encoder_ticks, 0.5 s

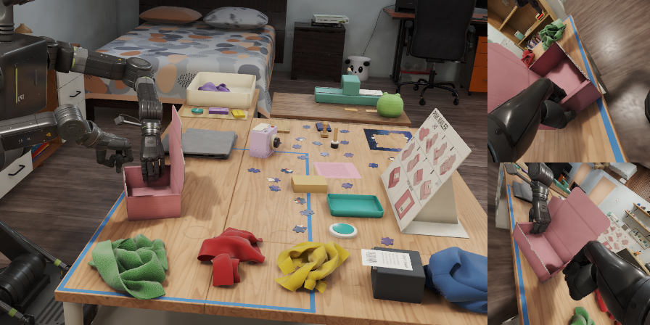R joints 58 69 -50 107 100 -52 -26, 487 -252 907, 12 18 -98, 58 78 22, 0, tips 21 44 80, 17 47 124, 7 44 75, -10 40 66, -22 39 60. L joints 80 30 -94 95 81 -43 -9, 479 3 774, 0 0 -100, -31 95 0, 3, tips 15 -36 124, 20 -55 125, 3 -54 125, -12 -54 120, -27 -52 109. Torso joints 231. Base. Camera 1050 -1658 1523, -14 92 -37, 98 17 4
2710,2835,1481,3269,3182,1455,1753,0,21,44,80,17,47,124,7,44,75,-10,40,66,-22,39,60,2963,2393,980,3124,2969,1559,1951,3,15,-36,124,20,-55,125,3,-54,125,-12,-54,120,-27,-52,109,231,0,0,2048

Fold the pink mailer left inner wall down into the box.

2710,2835,1481,3269,3182,1456,1753,0,21,45,80,17,48,125,7,44,75,-10,40,66,-22,39,60,2956,2405,1020,2989,3154,1515,1661,0,18,-65,111,20,-38,117,5,-45,121,-12,-54,120,-28,-52,109,231,0,0,2048
